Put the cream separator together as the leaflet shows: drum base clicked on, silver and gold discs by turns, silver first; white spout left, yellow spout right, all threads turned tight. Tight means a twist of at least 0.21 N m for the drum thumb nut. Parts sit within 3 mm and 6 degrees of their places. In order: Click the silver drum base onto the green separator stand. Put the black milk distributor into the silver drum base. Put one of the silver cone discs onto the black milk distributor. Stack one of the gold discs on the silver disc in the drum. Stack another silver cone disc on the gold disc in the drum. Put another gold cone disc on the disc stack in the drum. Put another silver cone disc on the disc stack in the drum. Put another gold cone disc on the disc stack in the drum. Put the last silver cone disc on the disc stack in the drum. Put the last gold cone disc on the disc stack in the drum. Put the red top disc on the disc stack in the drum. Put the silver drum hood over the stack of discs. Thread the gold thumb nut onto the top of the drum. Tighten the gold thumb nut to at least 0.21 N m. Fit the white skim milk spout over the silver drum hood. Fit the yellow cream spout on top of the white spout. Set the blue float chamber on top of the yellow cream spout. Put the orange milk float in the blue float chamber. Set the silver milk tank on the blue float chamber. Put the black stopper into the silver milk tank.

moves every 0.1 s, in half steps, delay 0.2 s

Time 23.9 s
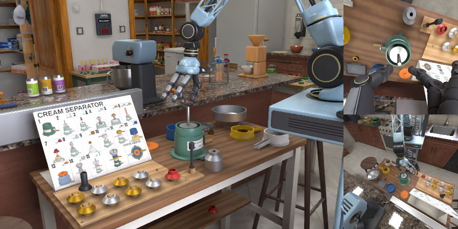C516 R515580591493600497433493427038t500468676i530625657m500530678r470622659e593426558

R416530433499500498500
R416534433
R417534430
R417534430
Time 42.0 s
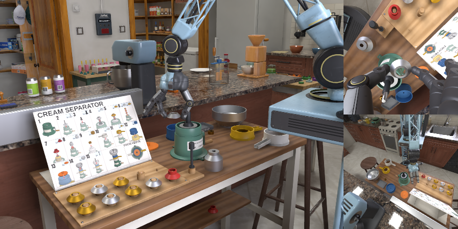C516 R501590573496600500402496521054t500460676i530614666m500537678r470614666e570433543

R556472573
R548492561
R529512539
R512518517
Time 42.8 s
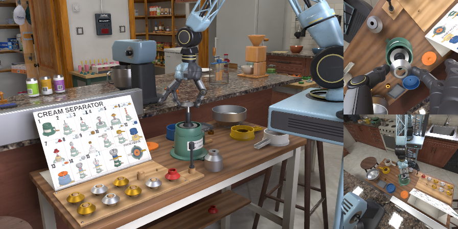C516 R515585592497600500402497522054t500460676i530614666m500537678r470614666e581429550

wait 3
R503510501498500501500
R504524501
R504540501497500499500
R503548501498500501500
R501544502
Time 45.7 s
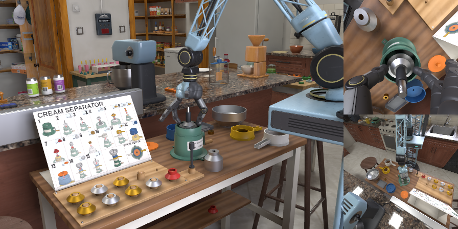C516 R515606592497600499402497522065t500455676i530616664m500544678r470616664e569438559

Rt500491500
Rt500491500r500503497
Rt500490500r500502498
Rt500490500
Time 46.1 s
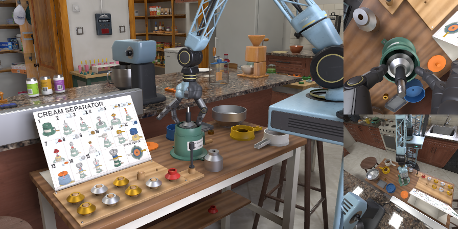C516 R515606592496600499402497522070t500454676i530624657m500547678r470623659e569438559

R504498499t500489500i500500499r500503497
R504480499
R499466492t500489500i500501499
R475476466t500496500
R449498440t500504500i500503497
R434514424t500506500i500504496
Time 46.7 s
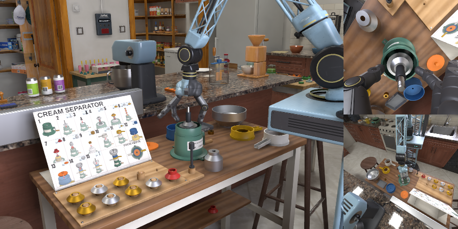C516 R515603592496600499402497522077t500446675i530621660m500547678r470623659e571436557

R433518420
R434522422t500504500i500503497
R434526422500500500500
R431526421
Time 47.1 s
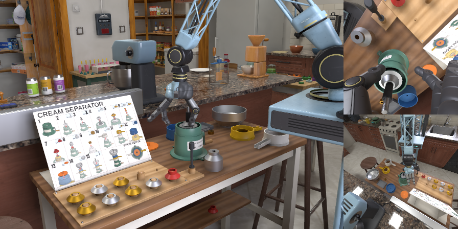C516 R503603577497600499402497522076t500448675i530621660m500547678r470623659e564438549

R433524420i500503497
R434524422
R434526422503500501500i500503497
R435528421i500503497
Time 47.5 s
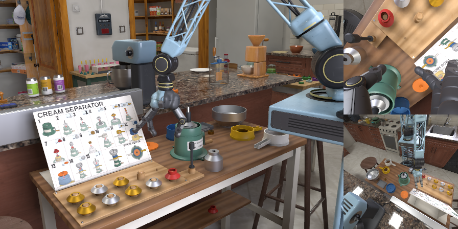C516 R490608562497600499402498522074t500450675i530620661m500547678r470623659e553444540

R435526419i500503497
R434526422i500503497
R434526422i500503497
R434526422i500504496
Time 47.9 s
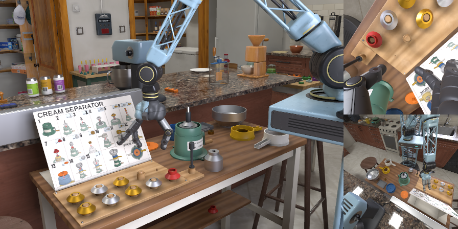C516 R475614544498600500402498522074t500450675i530617663m500547678r470623659e543451529

R436524423
R437524425i500506495
R443524429
R455518446e477536459
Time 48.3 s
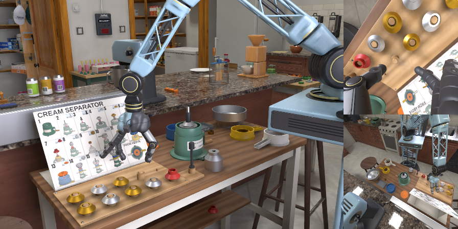C516 R462619529498600501402498522074t500450675i530615665m500547678r470623659e534460519

R470512464i500505496
R485504482i500505496
Ri500505496
Ri500504496
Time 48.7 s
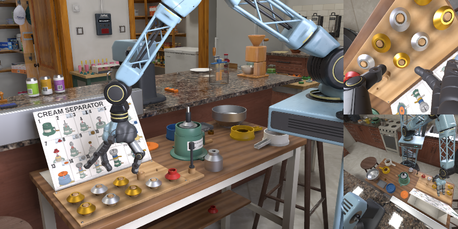C516 R451624516498600501402498522074t500450675i530618663m500547678r470623659e529468511

R500500500i500503497
R500500500
hold
hold
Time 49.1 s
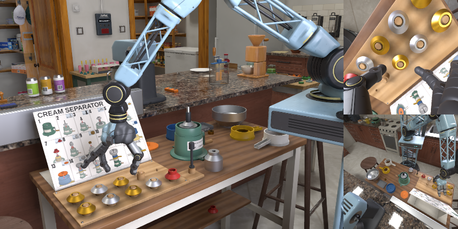C516 R450624515497600501402497522074t500450675i530623659m500547678r470623659e529468511

hold
R501514502
R499530503
R499542503
R501544502
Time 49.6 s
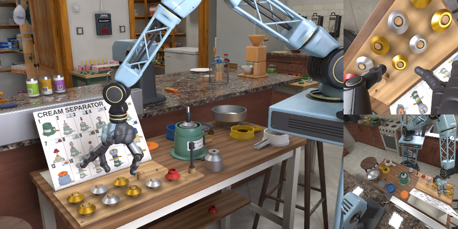C516 R450625515497600500402497522074t500450675i530624657m500547678r470623659e529469511

R503536501
R501528502
R500514500
hold
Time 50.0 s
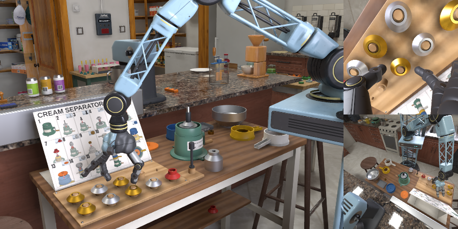C516 R450634515497600500402497522074t500450675i530624657m500547678r470623659e525474511

hold
hold
Rt500502500m500498500r500502498
Rt500505500m500495500
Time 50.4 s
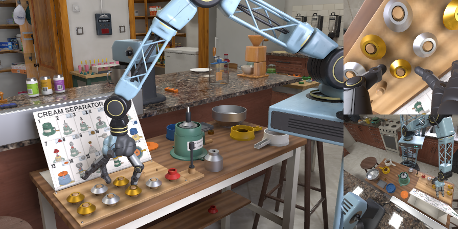C516 R450636515497600500402497522074t500450675i530624657m500547678r470623659e524476511

Rt500509500m500491500
Rt500511500m500490500
Rt500503500i500498502m500496500r500502498
Ri500501500r500503497
Rt500501500m500499500
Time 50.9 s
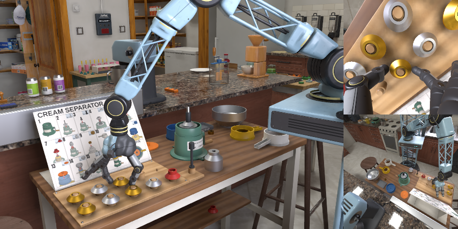C516 R450636515497600500402497522059t500457676i530624657m500540678r470622660e524476511

Rt500503500i500498502m500496500r500502498
Ri500496504r500499500
Ri500495504r500499501
R500496500t500503500i500496503m500496499
R500480500i500497502r500501499
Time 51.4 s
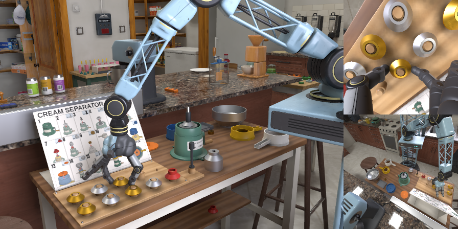C516 R450636515497600500402497522055t500459676i530623659m500537678r470619662e524476511

R501460502i500495504
R510444511i500495504
R521436522r500498501
R538438546
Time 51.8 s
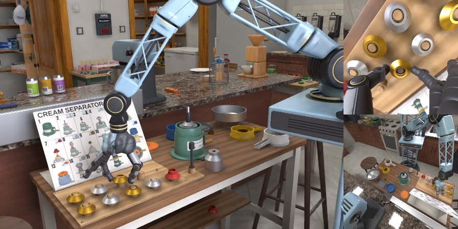C516 R450632515497600500402497522054t500460676i530618663m500537678r470618663e526473511

R555444565r500496502
R564450577
R566452578501500497500
R566452576
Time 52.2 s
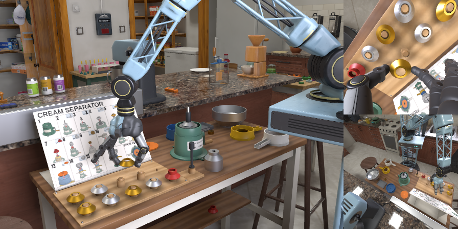C516 R456620522497600501402496522054t500460676i530614666m500537678r470616664e534461517

R565450574
R564450577
R564452577
R566452576
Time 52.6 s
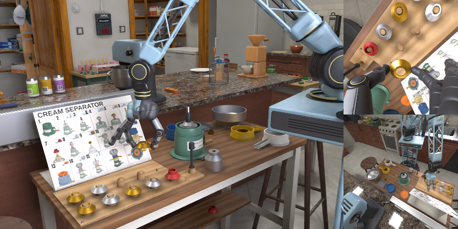C516 R470610538497600501402497522054t500460676i530614666m500537678r470613665e545449526

R566450576
R566450576
R564452577
R564452577
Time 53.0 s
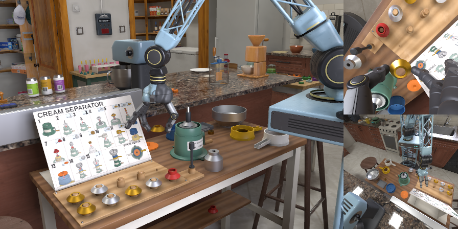C516 R483600554497600501402497522054t500460676i530614666m500537678r470613665e558439534

R564450577
R566452576
R566456576
R566470576e544480516
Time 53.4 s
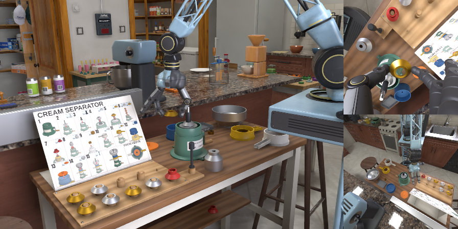C516 R498588572497600501402497522054t500460676i530614666m500537678r470613665e571432540

R563486573e530488517
R544508552
R523524528
R508522510
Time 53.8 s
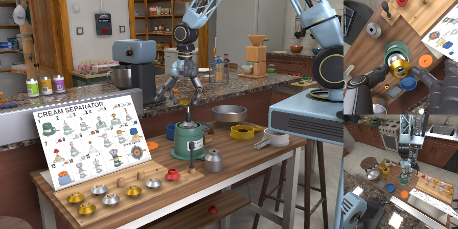C516 R512581588497600501402497522054t500460676i530614666m500537678r470613665e581427545

hold
R500500500
hold
hold
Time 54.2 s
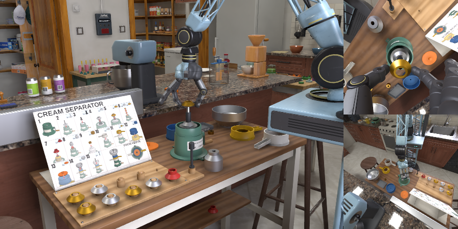C516 R515585592497600500402497522054t500460676i530614666m500537678r470613665e580428547

hold
hold
R500512500498500501500
R500524500496500501500
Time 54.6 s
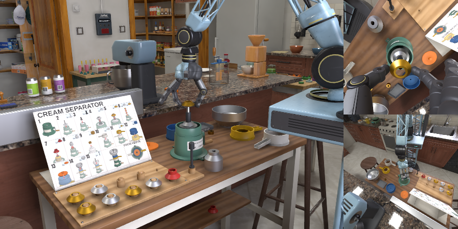C516 R515585592498600501402497522054t500460676i530614666m500537678r470613665e580429547

R500542500
R501550502
R500544500
R500534500
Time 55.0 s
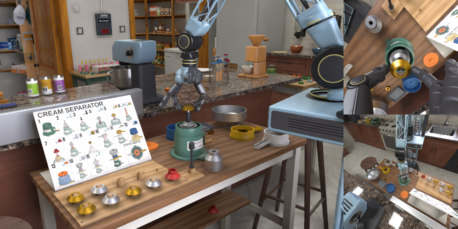C516 R515590592497600499402497522054t500460676i530614666m500537678r470613665e577431550

R502534499
R500538500
R500540500
R500536500
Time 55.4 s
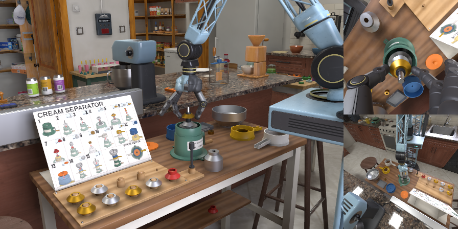C516 R515598592497600499402497522054t500460676i530614666m500537678r470613665e572435554

R500522500
hold
R502500499
hold
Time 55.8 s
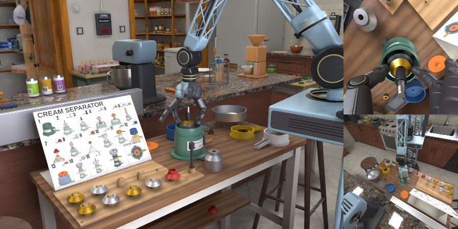C516 R515606592497600499402498522054t500460676i530614666m500537678r470613665e568438557

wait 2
Rt500501500m500498500
Rt500499500m500499500
Rm500501500
Rt500499500
Rt500499500m500501500
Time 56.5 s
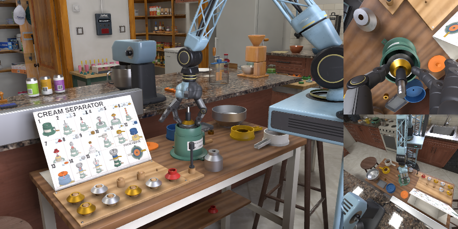C516 R515606592497600499402497522055t500460676i530614666m500537678r470613665e568438557

Rt500498500m500501500
Rt500494500i500501499m500505500r500501500
Rt500489500i500506496m500509500r500506496
Ri500508494r500508494
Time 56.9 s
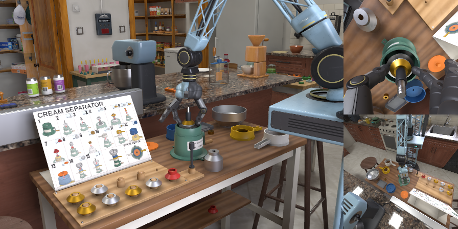C516 R515606592497600499402497522056t500459676i530614666m500539678r470613665e568438557

Rt500493500i500508493r500508494
Rt500494500i500505495r500506495
Rt500493500i500503497
Ri500503497
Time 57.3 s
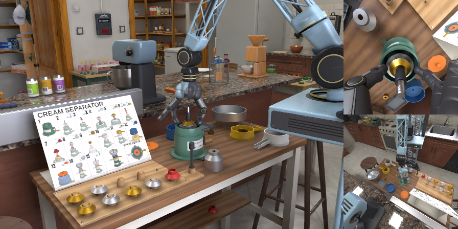C516 R515606592497600499402497522069t500454676i530620661m500546678r470619661e568438557

Rt500492500i500503497r500501499
R502490499i500503497r500501499
R501470496t500491500i500503497
R483468476i500503497
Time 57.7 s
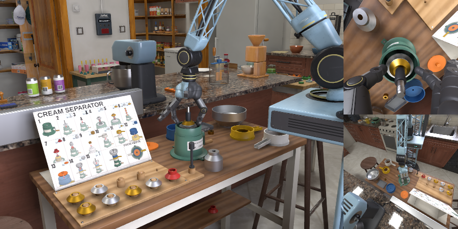C516 R515605592497600499402497522071t500453675i530618663m500547678r470624657e568438557

R454486449t500501500
R431508427t500504500
R424518419
R425520416i500506495
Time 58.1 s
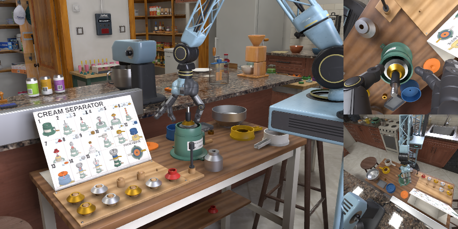C516 R509601585497600499402497522078t500446676i530616665m500547678r470624657e568436552

R425522416
R425522416t500501500
R426522418i500505496
R426522418i500505496e451530446
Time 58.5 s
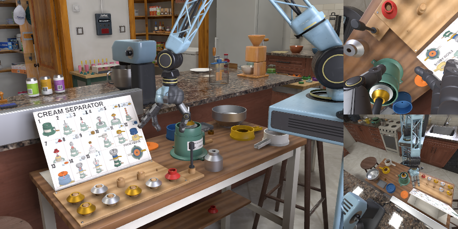C516 R495605569497600499402498522075t500449676i530617664m500547678r470624657e558441543

R426522418501500502500i500505496e452532443
R425522416i500504496
R426522418i500503497
R427522420
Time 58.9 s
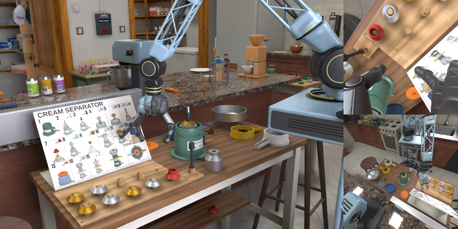C516 R479610552497600500402498522074t500449676i530622660m500547678r470624657e547448532

R426524418
R426524418
R426522418
R427522420501500502500
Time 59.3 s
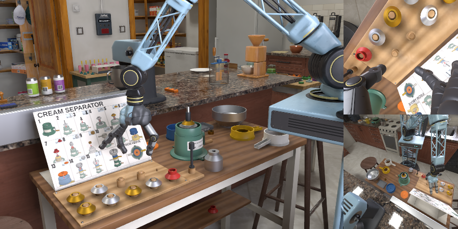C516 R463615535498600500402498522074t500449676i530624657m500547678r470624657e538456521

R426522418
R428522420
R429522421
R440518434501500502500
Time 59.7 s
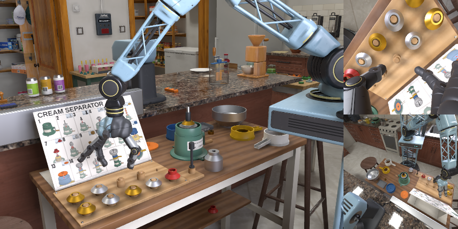C516 R447620517498600500402498522074t500449676i530624657m500547678r470624657e529467511

R456514450
R475508471
R489502487
hold
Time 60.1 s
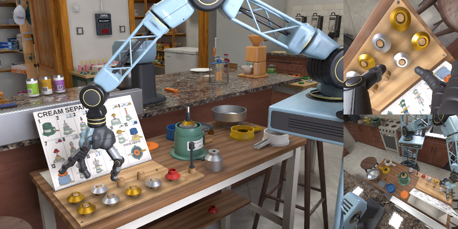C516 R434624502498600501402497522074t500449676i530624657m500547678r470624657e524478503

hold
R501498502
hold
hold
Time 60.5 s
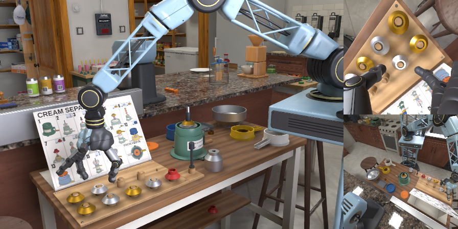C516 R433624502497600501403497522074t500449676i530624657m500547678r470624657e523479502

hold
R501512502500494500500
R499524503500488500500
R499538504500488500500
R499544504500490500500
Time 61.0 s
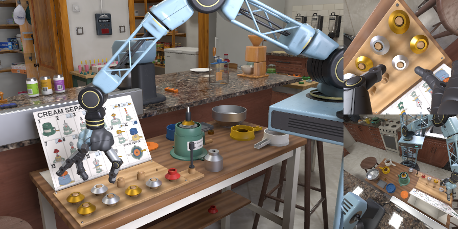C516 R433625502497600501402497520074t500449676i530624657m500547678r470624657e523479502

R501542502
R500532500500498500500
R499516498
hold
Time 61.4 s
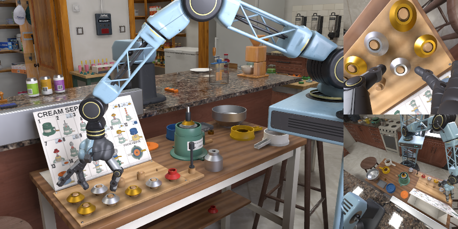C516 R433634502497600501401497513074t500449676i530624657m500547678r470624657e520485504

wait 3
Rt500502500m500498500
Rt500505500m500495500
Rt500509500m500491500
Rt500511500m500490500
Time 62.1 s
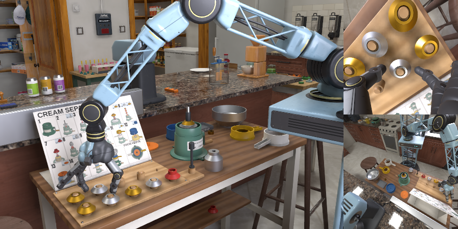C516 R433636502497600501401497513074t500450676i530624657m500547678r470624657e519487504

Rt500505500m500495500
Rt500505500m500496500
Rt500501500
Rt500502500i500496504m500496499r500496503
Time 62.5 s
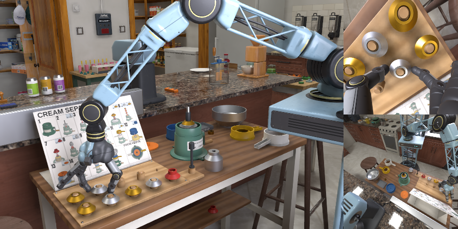C516 R433636502497600501401497513056t500459676i530624657m500538678r470624657e519487504

R501496502t500502500i500493506m500495499r500495504
R501480502r500495504
R503462501i500496503r500497503
R509444507500498500500i500496503r500497503
R518436521500494500500i500496503m500497500r500496503e526448508
